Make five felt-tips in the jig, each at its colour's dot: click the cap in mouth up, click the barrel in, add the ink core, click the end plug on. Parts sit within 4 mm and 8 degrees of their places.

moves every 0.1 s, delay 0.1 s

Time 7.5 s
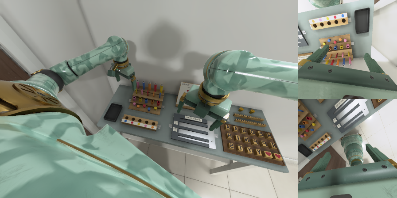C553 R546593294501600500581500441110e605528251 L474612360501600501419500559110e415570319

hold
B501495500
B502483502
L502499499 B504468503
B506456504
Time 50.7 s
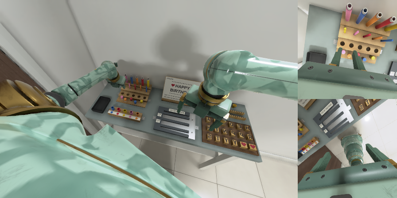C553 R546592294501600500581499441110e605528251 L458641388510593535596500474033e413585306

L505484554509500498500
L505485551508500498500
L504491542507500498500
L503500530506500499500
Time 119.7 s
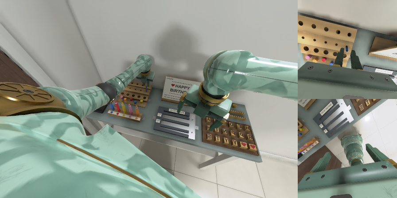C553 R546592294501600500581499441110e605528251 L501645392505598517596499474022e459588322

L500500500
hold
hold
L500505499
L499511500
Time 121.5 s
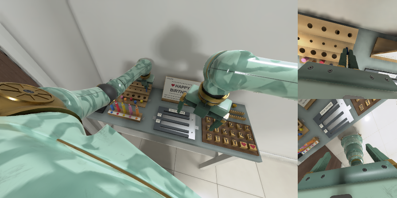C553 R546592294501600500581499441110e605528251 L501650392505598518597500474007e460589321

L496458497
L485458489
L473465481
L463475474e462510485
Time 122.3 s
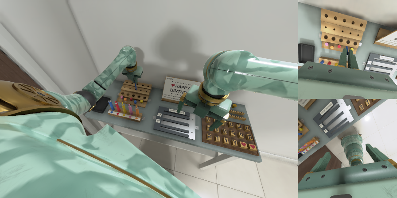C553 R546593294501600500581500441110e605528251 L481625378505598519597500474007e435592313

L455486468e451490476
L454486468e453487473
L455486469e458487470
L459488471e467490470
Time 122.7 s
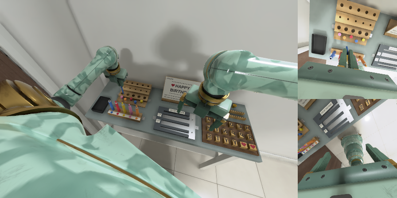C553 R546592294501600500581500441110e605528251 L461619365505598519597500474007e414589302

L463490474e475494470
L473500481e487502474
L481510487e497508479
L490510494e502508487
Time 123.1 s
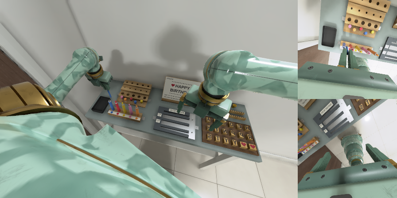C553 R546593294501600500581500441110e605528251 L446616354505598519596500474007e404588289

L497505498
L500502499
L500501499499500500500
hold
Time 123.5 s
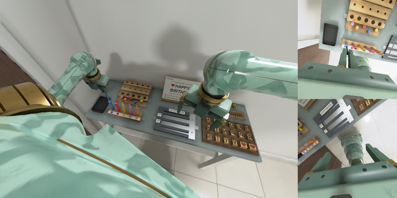C553 R546593294501600500581499441110e605528251 L443619353505598518597500474007e404590285

hold
hold
L500504500
L500508499
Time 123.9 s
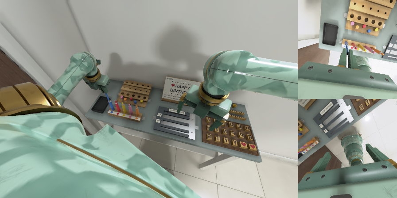C553 R546593294501600500581499441110e605528251 L443619353505598517596500474007e404590286

L500509499
L500508500
L500506500
L500506500
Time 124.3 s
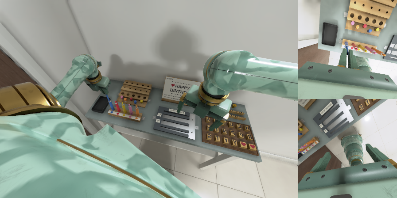C553 R546593294501600500581500441110e605528252 L443622353505598518596500474007e406592285

hold
hold
L500501500
L500498500
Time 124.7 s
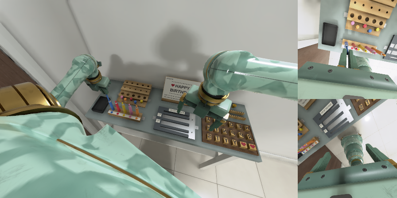C553 R546593294501600500581500441110e605528252 L443622353505598517596500474007e406592285

L500497501
L500499501
L500503500
L500506500e507508496
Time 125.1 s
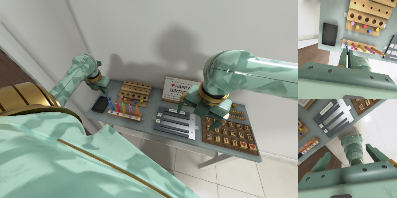C553 R546593294501600500581499441110e605528251 L443621353505598517597500474007e405591285

L500505500e506507497
hold
hold
hold
L500507499
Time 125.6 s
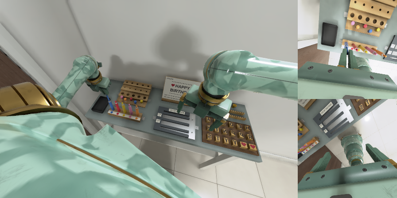C553 R546592294501600500581499441110e605528251 L443623353505598517597500474007e407593284

L500516500
L501526500
L501531500
L500527500e516515488
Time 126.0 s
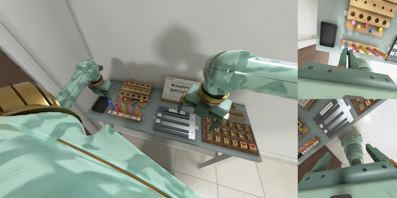C553 R546592294501600500581499441110e605528251 L444630353505598517597500474007e410597281

L500520499501500500515
L500511499
hold
hold
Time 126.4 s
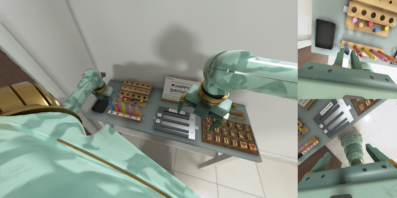C553 R546592294501600500581499441110e605528251 L443639353505598518597500474022e415601278

L500498500
L500492500
L501485501500500500508
L506483504
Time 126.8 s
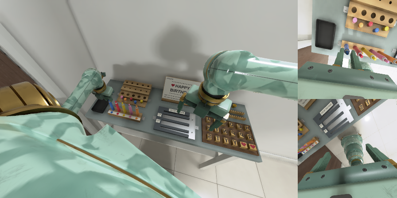C553 R546593294501600500581499441110e605528251 L443638353505598518597500474022e415601278

L512485510
L521495518e512500524
L529507524e523505527
L535516528e530507527
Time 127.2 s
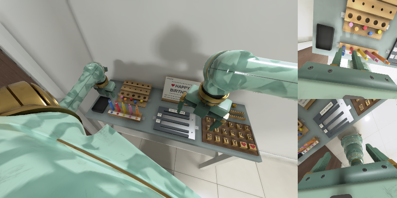C553 R546592294501600500581499441110e605528251 L449633358505598517597500474030e416599286

L537521529e534507526
L536527528e535506522
L533531526e533504519
L525534520e526502513
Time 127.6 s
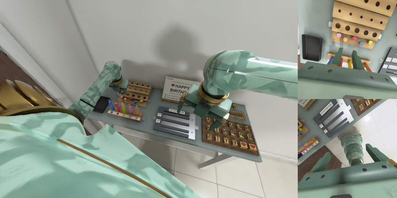C553 R546592294501600500581499441110e605528251 L464642370505599517597500474030e430601297

L517535514e519502508
L509531507e512502502
L503525502
L501514500
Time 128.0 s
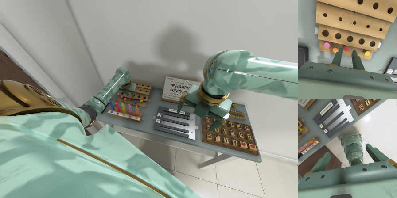C553 R546592294501600500581499441110e605528251 L472657377505599517597500474030e439602302

L500505499
hold
hold
hold
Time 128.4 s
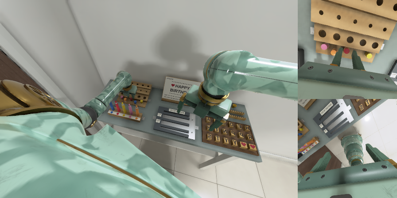C553 R546593294501600500581499441110e605528251 L472661377505598517597500474030e440602301

L499506499
L499512499
L499515499
L500513500
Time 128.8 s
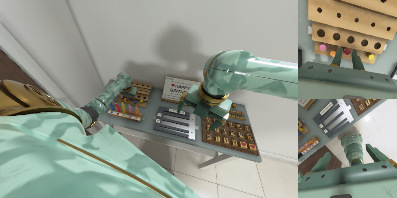C553 R546593294501600500581499441110e605528251 L472664376505598517597500474030e440603301

L500508500
hold
hold
L500502499500500500470
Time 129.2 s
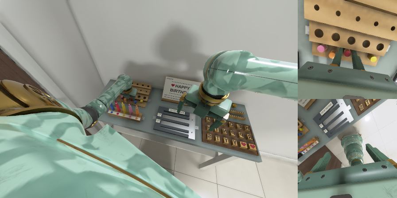C553 R546593294501600500581500441110e605528252 L472667377505598518597500474030e440603302

hold
hold
hold
L500500499
L500495499
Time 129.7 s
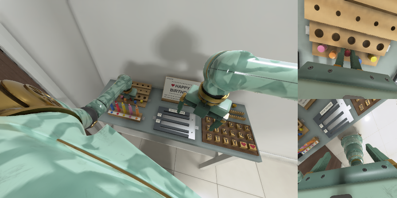C553 R546593294501600500581500441110e605528251 L472667377505598518597500474019e440603301

L500485499
L498470497
L496459494e491500496
L490455486e486501491
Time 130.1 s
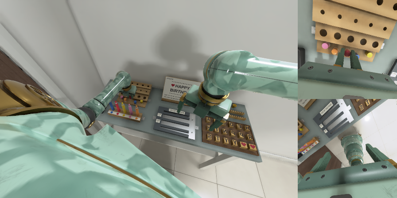C553 R546593294501600500581499441110e605528251 L472657376505598518597500474019e438602301

L485456477e480500487
L482458473499499500500e477499485
L480460471e476497486
L479464468e473494484
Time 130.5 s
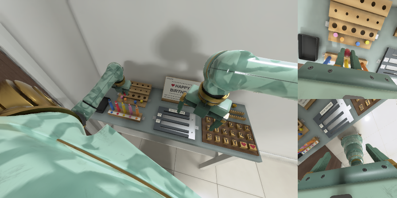C553 R546592294501600500581499441110e605528251 L465638366505598518597499475019e430602295

L478468467e470491483
L479479470e473492482
L483491474e480495481
L489504483e493502482
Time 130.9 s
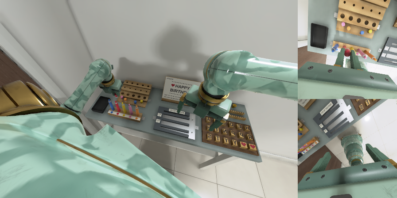C553 R546593294501600500581500441110e605528251 L456627352505598518597500475019e416600285

L495513492
L499511497
L500504499
hold
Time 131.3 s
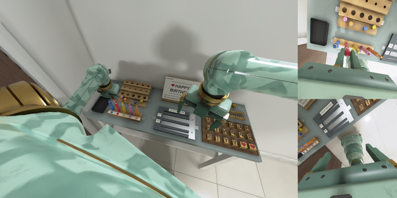C553 R546593294501600500581500441110e605528251 L454631349505598517597500475019e417601281

hold
hold
L500506500
L500512500
L500515499
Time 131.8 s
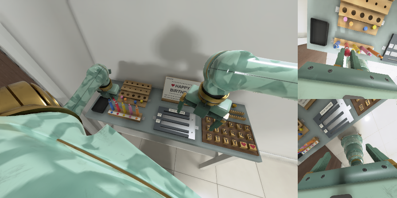C553 R546593294501600500581499441110e605528251 L454632350505598517597500475019e417602281

L500516499e508507491
L500516500e508507492
L500515500e506505493
L500514499
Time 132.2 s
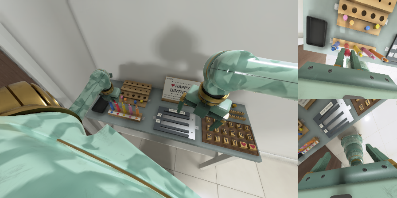C553 R546592294501600500581500441110e605528252 L454638350505598518597500475019e420604278

hold
hold
hold
L500505499499500500510
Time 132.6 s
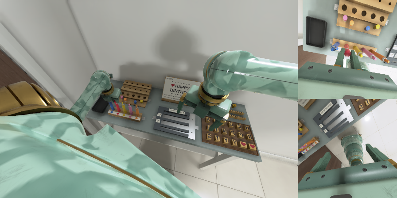C553 R546593294501600500581500441110e605528252 L454638350505598519597500475019e421605278

L500501499499500500511
L500497501
L500495499
L500491499
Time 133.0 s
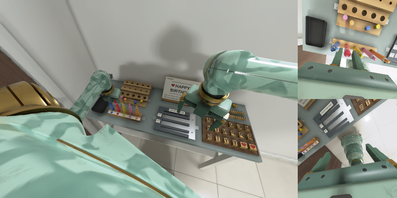C553 R546592294501600500581499441110e605528251 L454638350505598518597500475030e420604277

L500484500
L503479503e497495514
L508480507e500495519
L518491514e509498523
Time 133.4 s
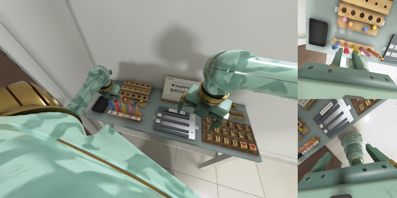C553 R546592294501600500581499441110e605528251 L455631350505598518597500475030e419603280

L526505520e521502524
L532517524e530506522
L536526526e534507520
L534532525e533505517
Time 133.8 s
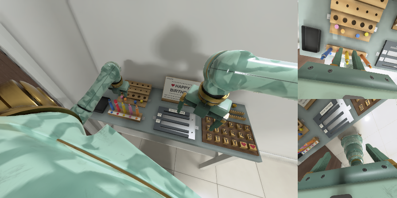C553 R546592294501600500581499441110e605528251 L467635360505598517597500475030e427603290

L530536523e528503514
L522538517e521502509
L515538511
L508532505
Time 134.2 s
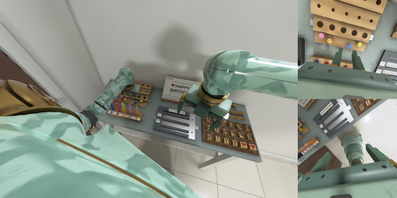C553 R546593294501600500581499441110e605528251 L479651369505598517597500475030e439605297

L503526501
L501515499
L500506499
L500501499500500500500
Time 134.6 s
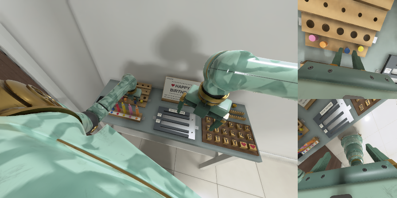C553 R546593294501600500581499441110e605528251 L480661370505598518597500475030e441605297

hold
hold
hold
L499506500
L500512500
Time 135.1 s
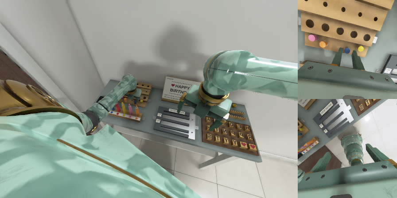C553 R546593294501600500581499441110e605528251 L480661370505598518597500475030e441605297

L500514500
L500513500
L500507500
hold
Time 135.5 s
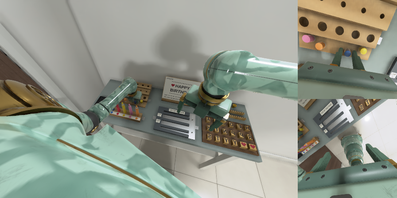C553 R546593294501600500581499441110e605528251 L480667370505598517597500475030e442605297

L500500499
L500500499500500500470
hold
hold
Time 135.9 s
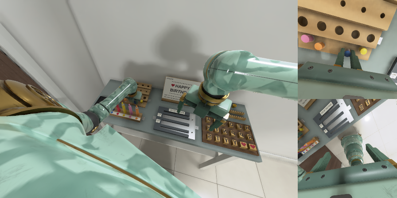C553 R546593294501600500581499441110e605528251 L480667370505598518597500475019e442605297

hold
L500498500
L500492500
L499483500
L496469498e495500497
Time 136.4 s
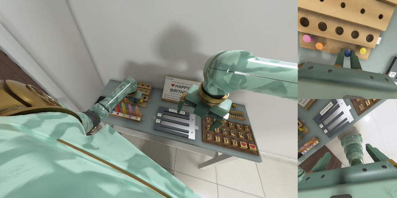C553 R546593294501600500581499441110e605528251 L480665370505598518597500475019e442605297

L491457495e492500496
L480455490e483499494
L469457486e475497491
L464460484e471495489
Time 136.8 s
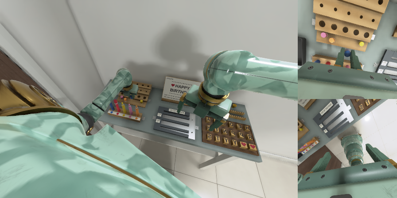C553 R546592294501600500581500441110e605528251 L474647367505598518597500475019e437605295

L462462483e470492490
L460466481e467490488
L458470481e466487486
L460478482e469488483
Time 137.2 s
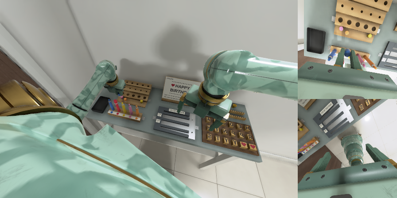C553 R546592294501600500581500441110e605528251 L457631359505598519597500475019e423602290

L465487484e477492482
L475501488
L486513493
L493512497
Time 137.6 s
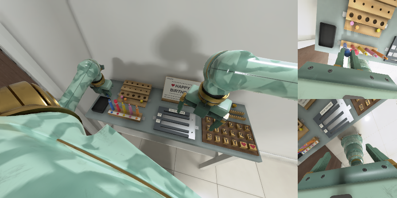C553 R546592294501600500581500441110e605528251 L445628353505598518597500475019e414599282

L498505499
hold
hold
hold
L500505499
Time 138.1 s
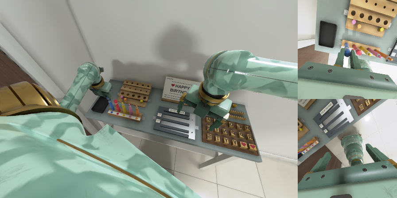C553 R546592294501600500581499441110e605528251 L443631353505598518597500475019e415600280

L499511499
L499516499e509508492
L500517499e510508492
L501516499e508506493
